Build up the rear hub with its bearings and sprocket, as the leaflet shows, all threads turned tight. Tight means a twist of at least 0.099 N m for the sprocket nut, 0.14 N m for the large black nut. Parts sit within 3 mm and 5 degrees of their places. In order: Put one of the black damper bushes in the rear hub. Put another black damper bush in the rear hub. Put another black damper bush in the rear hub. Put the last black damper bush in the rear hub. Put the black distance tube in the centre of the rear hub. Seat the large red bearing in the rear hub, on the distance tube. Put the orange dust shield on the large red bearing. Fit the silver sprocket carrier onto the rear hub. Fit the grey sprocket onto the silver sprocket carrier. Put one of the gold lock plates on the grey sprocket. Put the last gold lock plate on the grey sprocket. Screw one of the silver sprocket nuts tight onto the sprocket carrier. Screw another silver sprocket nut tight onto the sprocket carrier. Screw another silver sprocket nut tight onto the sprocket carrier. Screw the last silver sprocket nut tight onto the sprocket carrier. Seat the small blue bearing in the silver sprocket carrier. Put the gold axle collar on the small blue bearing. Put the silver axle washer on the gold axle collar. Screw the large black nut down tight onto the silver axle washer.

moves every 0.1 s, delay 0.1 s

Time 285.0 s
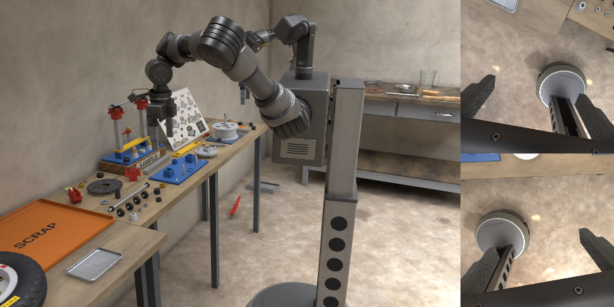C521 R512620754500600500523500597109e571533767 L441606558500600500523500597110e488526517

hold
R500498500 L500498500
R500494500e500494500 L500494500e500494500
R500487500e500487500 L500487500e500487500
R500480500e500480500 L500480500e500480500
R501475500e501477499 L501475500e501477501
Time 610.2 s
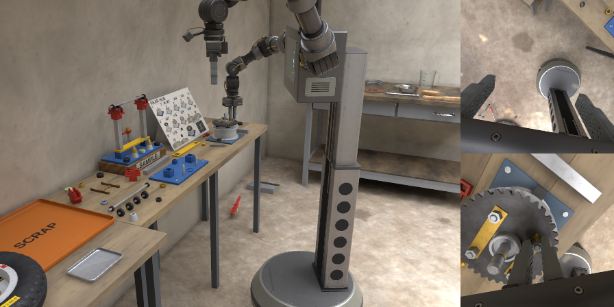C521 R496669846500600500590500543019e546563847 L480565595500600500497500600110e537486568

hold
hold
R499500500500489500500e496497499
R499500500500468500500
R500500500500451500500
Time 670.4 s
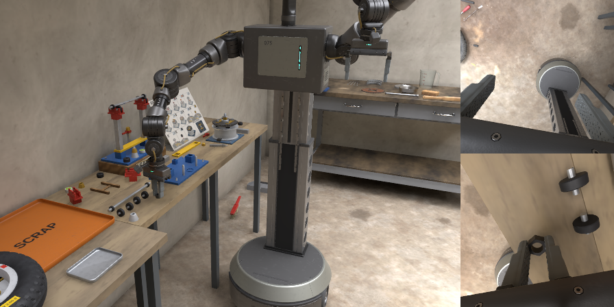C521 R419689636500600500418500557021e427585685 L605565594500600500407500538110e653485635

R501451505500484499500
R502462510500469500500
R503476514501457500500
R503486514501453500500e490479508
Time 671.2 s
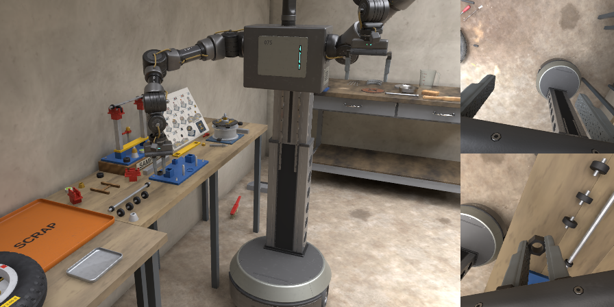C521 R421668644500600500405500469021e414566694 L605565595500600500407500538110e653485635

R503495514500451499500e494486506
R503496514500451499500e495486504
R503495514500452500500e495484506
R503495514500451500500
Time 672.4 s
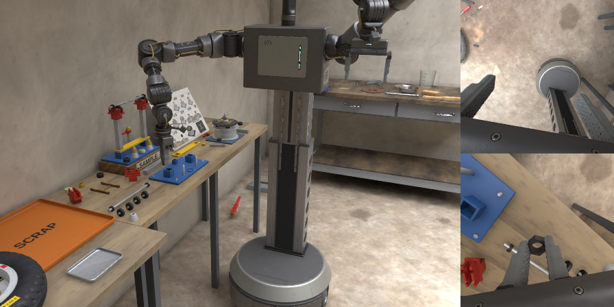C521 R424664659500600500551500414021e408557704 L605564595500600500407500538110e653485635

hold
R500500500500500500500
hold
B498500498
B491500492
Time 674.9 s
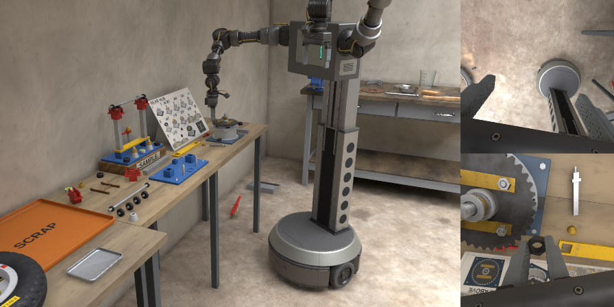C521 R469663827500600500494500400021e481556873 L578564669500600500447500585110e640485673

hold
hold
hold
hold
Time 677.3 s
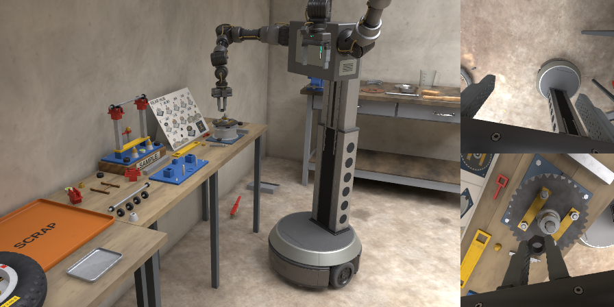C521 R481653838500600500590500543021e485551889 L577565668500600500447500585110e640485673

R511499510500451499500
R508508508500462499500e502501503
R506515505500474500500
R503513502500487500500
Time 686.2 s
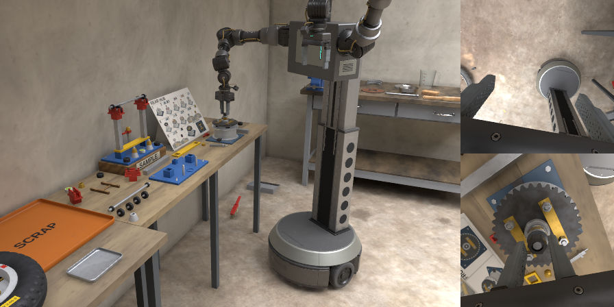C521 R485660842500600500583500444030e487557892 L577564668500600500447500585110e640486673

R500500500499439500500e499494499
R500499500500440500500
R500499500500440500500
R500500500500451500500
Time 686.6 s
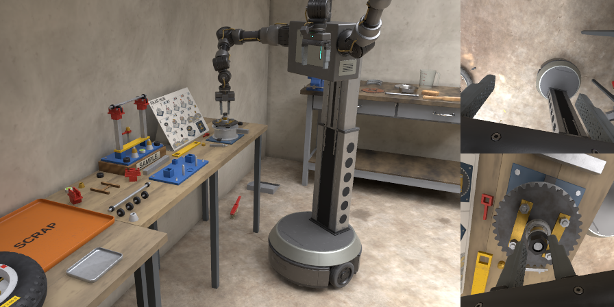C521 R485660842500600500598500521030e487555891 L577565668500600500447500585110e640486673

R500500500500473500500
hold
hold
R500500500500500500470
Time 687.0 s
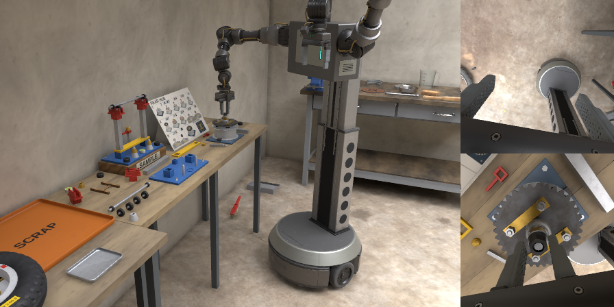C521 R485660842499600500579500561030e487555891 L577565668500600500447500585110e640486673

hold
hold
hold
hold
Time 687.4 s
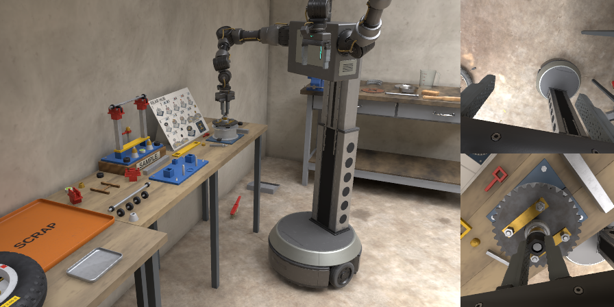C521 R485660842500600501579500561021e487555891 L577564668500600500447500585110e640486673

hold
R499500499499512500500
R499500499499534500500
R499500499500552500500e500501501
R499500499500560500500
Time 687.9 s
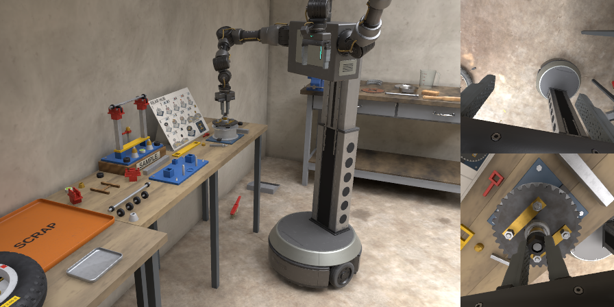C521 R485660842500600500588500547021e487555892 L577564668500600500447500585110e640486673

R499500499500561501500
R499500499500561500500
R499500499500561500500e501503501
R499500499500561500500
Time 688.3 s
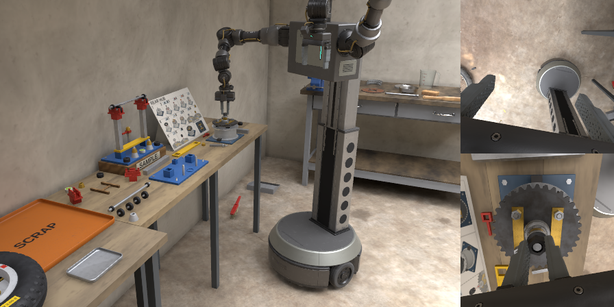C521 R485660842500600500595500470021e487557892 L577564668500600500447500585110e640486673

R499500499500562500500
R499500499500562500500
R499500499501561500500e500502500
R499500499501561500500
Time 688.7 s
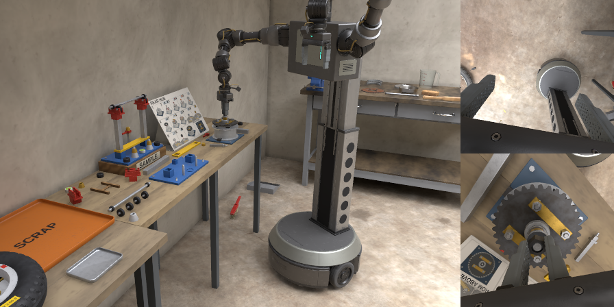C521 R485660842500600500544500410021e488558893 L577564668500600500447500585110e640485673

R499500499501561500500
R499500500500561500500
R499500500500561500500e501502501
R499500500501561500500
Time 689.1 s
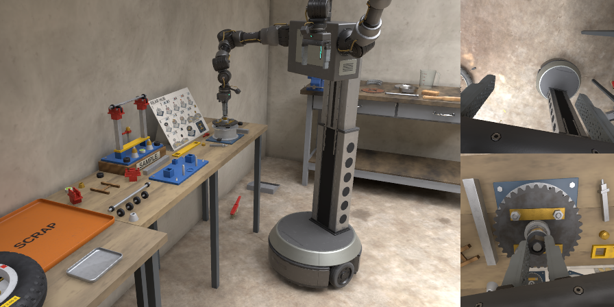C521 R485660842501600500466500406021e488559894 L577564668500600500447500585110e640485673

R499500500501561500500
R499500500501562500500
R499500500500561500500e500500499
R499500500500561500500
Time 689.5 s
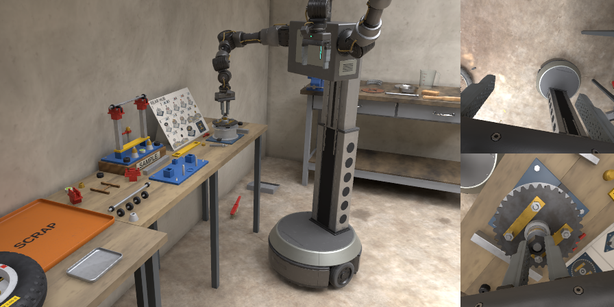C521 R485660842500600500408500460021e489561895 L577564668500600500447500585110e640485673

R499500500500561500500
R499500500500560500500
R499500500500560499500
R499500500500560499500
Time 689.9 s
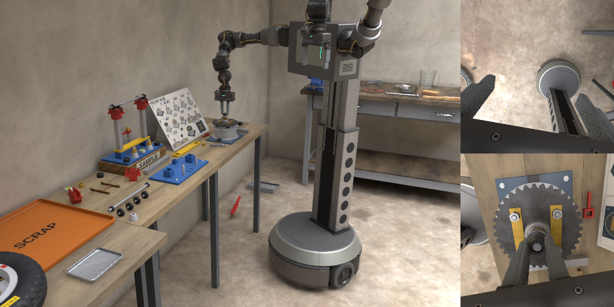C521 R485660842500600499408500539021e489561895 L577565668500600500447500585110e640486673

R499500500500561500500e500501499
R499500500500561500500
R499500500500549500500
R499500500500528500500
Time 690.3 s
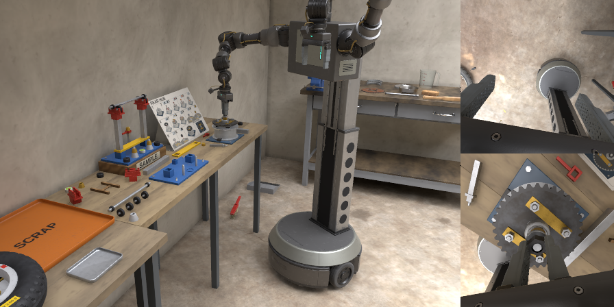C521 R485660842500600500463500593021e489562895 L577564668500600500447500585110e640486673

hold
hold
hold
R499500500500499500510
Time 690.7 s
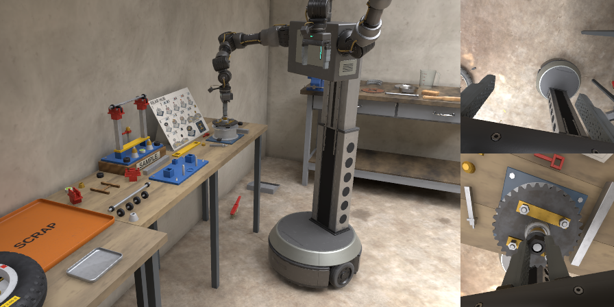C521 R485660842499600500488500599021e489563896 L577564668500600500447500585110e640486673

R499500500500499500509
hold
hold
R501500500500488500500
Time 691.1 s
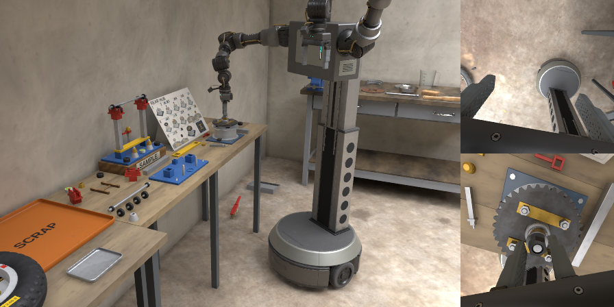C521 R485660842499600500487500599030e489563896 L577565668500600500447500585110e640486673

R501499500500467500500
R501499500500448500500
R500500500500440500500e499497498
R500500500500440500500
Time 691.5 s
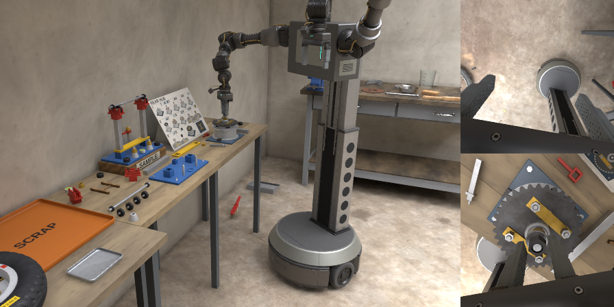C521 R485660842500600499443500582030e489562896 L577565668500600500447500585110e640486673

R500500499500440500500
R501500500500439500500e498495498
R500500500500440500500
R500500501500439500500
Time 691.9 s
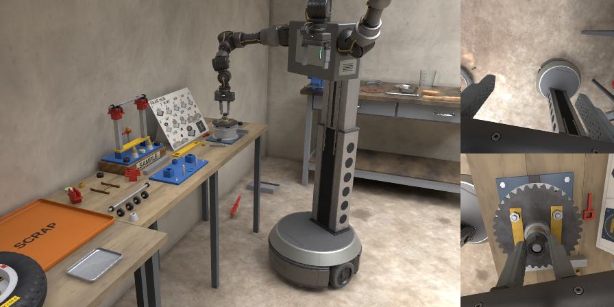C521 R485660842500600500401500517030e489561895 L577565668500600500447500585110e640485673

R500500500500439500500
R501500500500440500500
R500500500500440500500e498495497
R500500500500439500500
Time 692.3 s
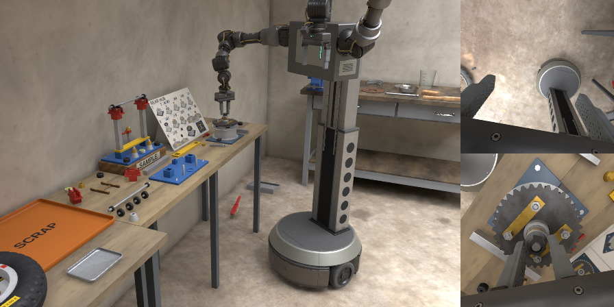C521 R485660842500600500419500441030e488560894 L577564668500600500447500585110e640486673

R500499500500439500500
R501500500500439500500
R500500500499440500500e499496498
R500500500499439500500
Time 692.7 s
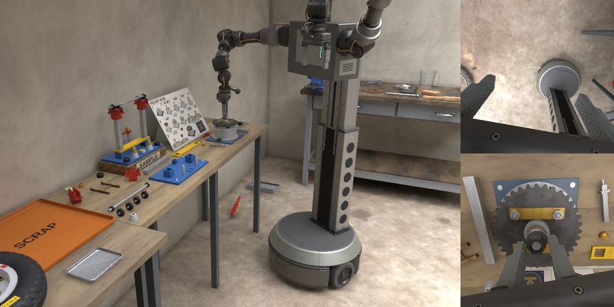C521 R485660842500600501487501401030e488559893 L577565668500600500447500585110e640485673

R500499500500439500500
R500500500500439500500
R500500500500440500500e499497499
R500500501500440500500
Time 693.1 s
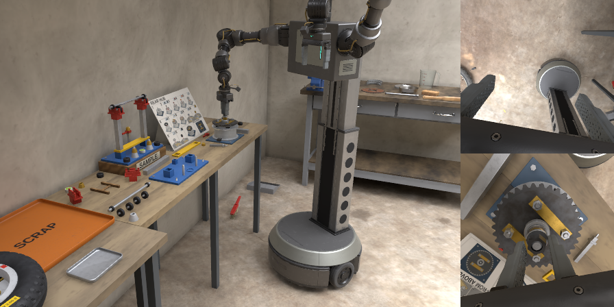C521 R485660842500600500563500422030e487558892 L577565668500600500447500585110e640485673

R500500500500440500500e498494498
R500500500499440500500
R500500500499440500500
R500499501500440500500
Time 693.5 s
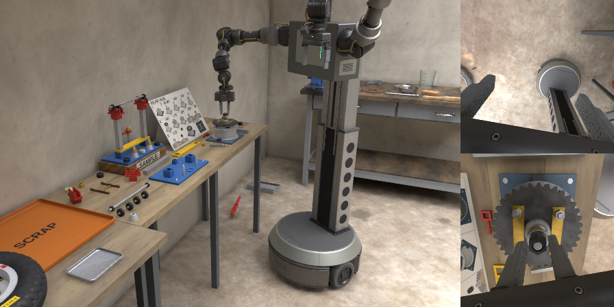C521 R485660842500600500600500492030e487556892 L577565668500600500447500585110e640485673

R500499500500440500500e498494496
R500500500500452500500
R500500500500472500500
hold
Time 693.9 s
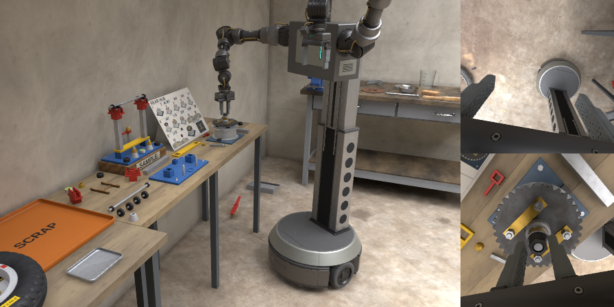C521 R485660842500600500581500558030e487555891 L577565668500600500447500585110e640486673

hold
R500500500500501500470
hold
hold
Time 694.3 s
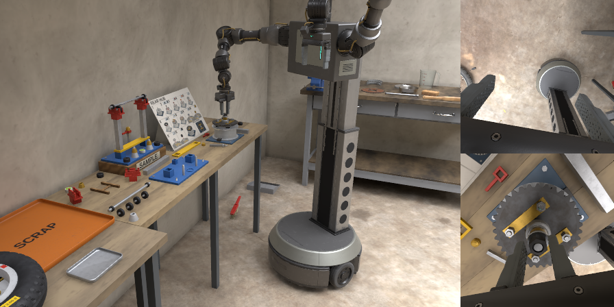C521 R485660842500600500579500561028e486554891 L577564668500600500447500585110e640486673

hold
hold
hold
R500500499500512500500
R500500499500533500500
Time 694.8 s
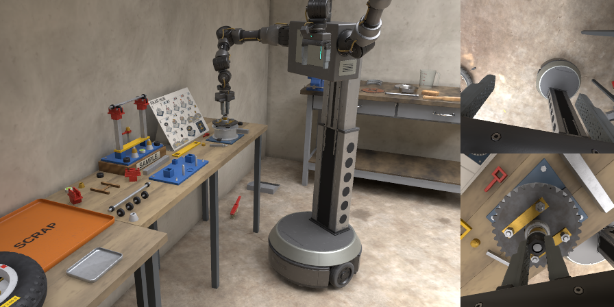C521 R485660842500600501580500560021e486554891 L577564668500600500447500585110e640486673

R500500499500551500500
R500500499500559500500
R499500499500561500500e501503502
R499500499500562500500
